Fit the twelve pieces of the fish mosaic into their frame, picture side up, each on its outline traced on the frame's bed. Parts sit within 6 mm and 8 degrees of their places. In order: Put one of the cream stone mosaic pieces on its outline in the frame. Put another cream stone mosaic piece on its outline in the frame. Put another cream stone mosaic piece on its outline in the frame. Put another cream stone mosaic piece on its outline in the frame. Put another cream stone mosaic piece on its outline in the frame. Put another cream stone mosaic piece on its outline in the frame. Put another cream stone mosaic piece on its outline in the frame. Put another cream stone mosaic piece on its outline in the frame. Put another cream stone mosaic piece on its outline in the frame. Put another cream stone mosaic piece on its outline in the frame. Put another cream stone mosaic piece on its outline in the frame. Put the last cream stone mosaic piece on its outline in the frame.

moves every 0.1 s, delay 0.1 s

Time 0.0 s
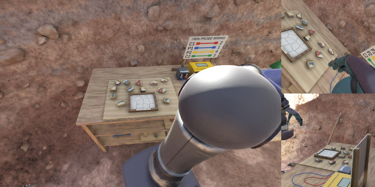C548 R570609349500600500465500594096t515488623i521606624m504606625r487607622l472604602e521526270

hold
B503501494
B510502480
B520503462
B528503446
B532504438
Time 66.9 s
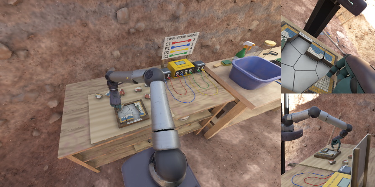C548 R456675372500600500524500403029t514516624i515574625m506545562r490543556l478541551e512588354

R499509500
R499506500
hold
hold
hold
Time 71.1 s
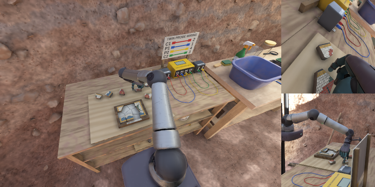C548 R490681428500600500595500531052t515501624i515593626m506543574r490540566l478539560e516592355

R501502499
hold
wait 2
Rt500505500i499496500
hold
Rt500505500i500496500
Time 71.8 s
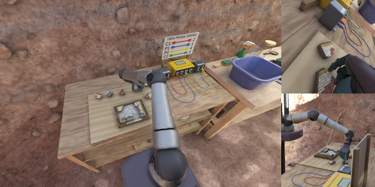C548 R490682428500600500595500531049t515503624i515591626m506543574r490540566l478539560e516592355

Rt500505500i500496500
Rt500505500
Ri500496500
Rt500504500i500496500
Rt500501500i501500500
Rt501508500i501493500m500500499r500500499l501500499
Rt501515499i501486499m500500497r500500497l501500497
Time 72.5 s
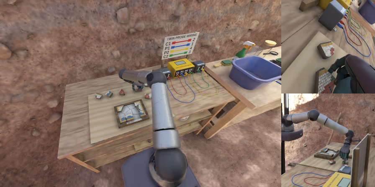C548 R490682428500600500595500531041t515509624i515586626m506543574r490540566l478539559e516592355

Rt501519498i501481498
Rm500500497r500500497
R501496499t501520498i501480498m500500497r500500497l501501497
R501492499m500500497
R501485499m500500497r500500497
R501479499m500500497r500501497l500500498
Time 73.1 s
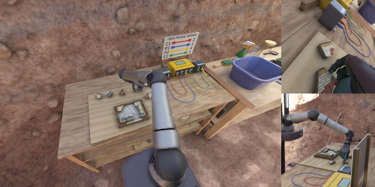C548 R490681428500600500595500531038t515511624i514584625m507543568r490540561l479540555e516591355

R499474496500499500500
R496473489500497500500m500500497r500501497l500500498
R491475477500493500500
R485479463500489500500
R480484451500485500500m500501498r500501499l500501499
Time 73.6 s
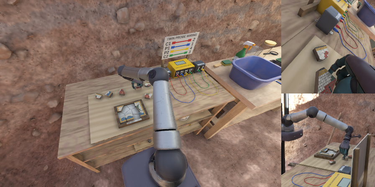C548 R488672424500600500593500536038t515511625i514584625m507543564r490541557l479540552e519582352

R476491443500482500500
R475495438500481500500
R474498436500480500500m500501500r499501499l500501499
R474499436500480501500
R473499436499480500500
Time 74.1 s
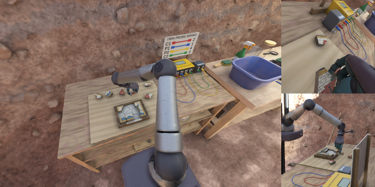C548 R478669401500600501581499558039t515511625i514584625m507545563r490542556l478541551e522567345

R474501438499481500500
R475502441499482500500
R480504449500484500500
R484505460500488501500
R490504474500492500500
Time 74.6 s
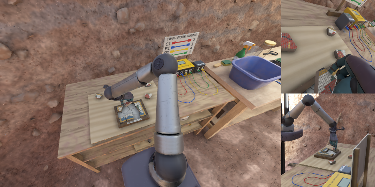C548 R468670377500600500564500577039t515511625i514584625m507545563r490542556l478542551e518561341

R495502486
hold
hold
hold
R501502499500499501500
R500504499
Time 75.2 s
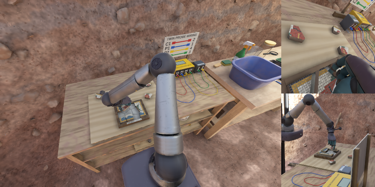C548 R466671372500600500560500580039t515511625i514584625m507545563r490542556l478542551e517561340

R500507498
R500508499
R501509499
R501509500
R500509499
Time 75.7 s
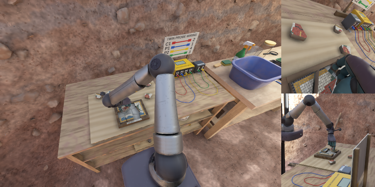C548 R466674372499600500559500581039t515511625i514584625m507545563r490542556l478542551e516563342

R500509500
R500508500
R500507501
R500505501
hold
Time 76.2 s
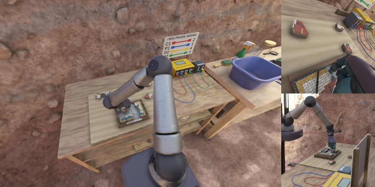C548 R466678372499600500559500581039t515511625i514584625m507545563r490542556l478542551e515565344

hold
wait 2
Rt500510499i501490500
Rt501500500i500499500
R501497499t500498500i500502500
R501493499t500496500i500504500
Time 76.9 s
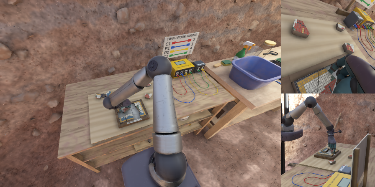C548 R465679373499600500559500581041t515509624i514585625m507545563r490542556l478542551e515566344

R501488499t500494500i500505500m500499503r500499502l500499501
R502485500i500505500m500499507r501497503l501498505
R506485507500499500500i500502500m500498507r500498506l500499504
R512487517500497500500t500499500m500499507r500499504l501498504
R522492532500494500500i501499500m500500505r500500503l501499504e525497499
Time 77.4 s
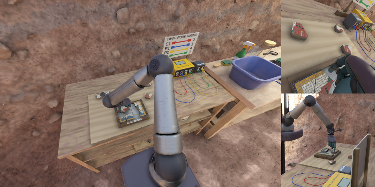C548 R466674374499600500559500581049t515503624i514591625m507543570r490540560l478540555e517562342

R532496545500492501500r500500502l501499504
R540498556500490500500r500500502l500501503
R544499563501489500500r500500502l500500502
R546499566501488500500r500500502
R546499567501488500500r500500502
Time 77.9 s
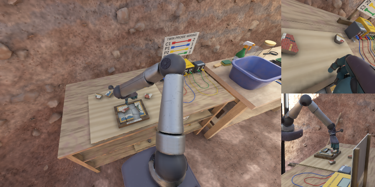C548 R479673394499600500548500588049t515503624i515590625m506544574r490540564l478539559e531563342

R547499567500488500500r500500502
R547499567500488500500e533520506
R547499568501488500500
R546500567501488500500
R544502564501489500500
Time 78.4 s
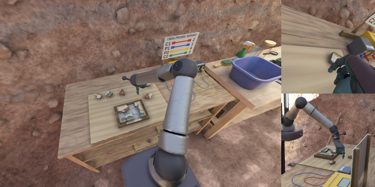C548 R498673422500600499532501595049t515503624i515590625m506544574r490540566l479539559e544571344

R540505559501490500500
R533509548501492501500
R524511535501494501500
R514512520
R505510508501498500500
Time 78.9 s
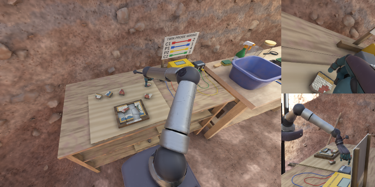C548 R511676442500600499521501598049t515503624i515590625m506544574r490540566l479539559e549581347

hold
R499503499
hold
R499500499
hold
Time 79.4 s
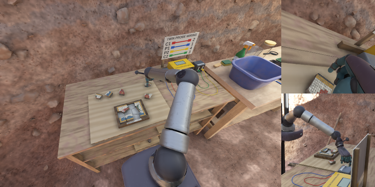C548 R513679444500600500519500598049t515503624i515590625m506544574r490540566l479539559e549584348

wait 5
R500505498t500504500i500495500
R499510498
R499512498t500504500i500495500
R500509499t500504500i500497500
Ri500497500
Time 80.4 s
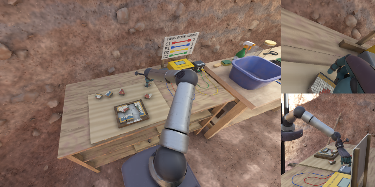C548 R512682444499600500519500598042t515507624i515585625m506544574r490540566l479539559e549586349

R501501499t500509500i500491500m500500498r500501498l500501498
Rt500502500i500497500m500500501r500501500l501500500
Rt500499500i500502500
Rt500497500r500500501l500500501
hold
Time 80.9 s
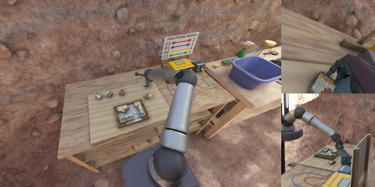C548 R513682444500600500519500598036t515511625i515581625m506544574r490541566l479539559e549586349

Rt500504500i500495500
Rt500505500i500495500
Rt500505500
Rt500504500i500495500
Rt500503500i500495500
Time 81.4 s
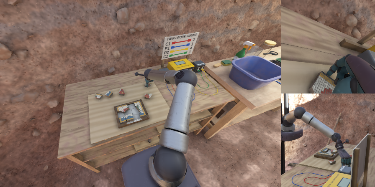C548 R513682444500600500519500598031t515515625i515578625m506544575r490541566l478539559e549586349

Rt500504500i500495500
Rm500500499
Rt501511498i501490498m500500497r500500498l501500498
Rt502518497i502483497r500500497
Rt502519496i502482496m500500497l501501497
R500497499t502520496i502480496m500500497r500500497
R500493499t501520496m500500497r500500497l501500498
R500486499m500500497l500500498
R500479499m500500497r500500497l500500498
